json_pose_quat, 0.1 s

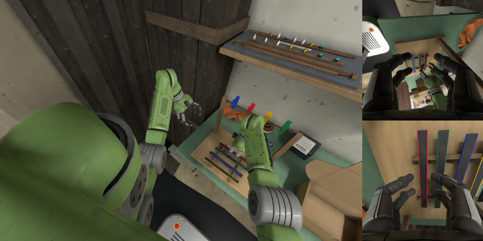R 584 37 64, 5 0 -100, -99 10 -5, 34, tips 18 -25 146, 18 25 147, -18 25 147, -18 -25 147. L 520 295 221, 25 -40 -88, 95 -8 31, 45, tips 18 31 147, 18 -31 147, -18 -31 147, -18 31 147. Base. Camera 103 42 778, 51 40 -76, 61 -79 -1
{"right": {"position": [0.584, 0.037, 0.064], "rotation": [0.019, -0.671, 0.741, -0.019], "gripper": 0.034, "thumb": [0.018, -0.025, 0.146], "index": [0.018, 0.025, 0.147], "middle": [-0.018, 0.025, 0.147], "ring": [-0.018, -0.025, 0.147]}, "left": {"position": [0.520, 0.295, 0.221], "rotation": [0.239, 0.734, 0.635, -0.036], "gripper": 0.045, "thumb": [0.018, 0.031, 0.147], "index": [0.018, -0.031, 0.147], "middle": [-0.018, -0.031, 0.147], "ring": [-0.018, 0.031, 0.147]}, "base": [0.000, 0.000, 0.000]}

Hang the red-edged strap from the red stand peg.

{"right": {"position": [0.584, 0.038, 0.063]}, "left": {"position": [0.520, 0.295, 0.222], "gripper": 0.046, "index": [0.018, -0.031, 0.146], "middle": [-0.018, -0.031, 0.146], "ring": [-0.018, 0.031, 0.146]}}
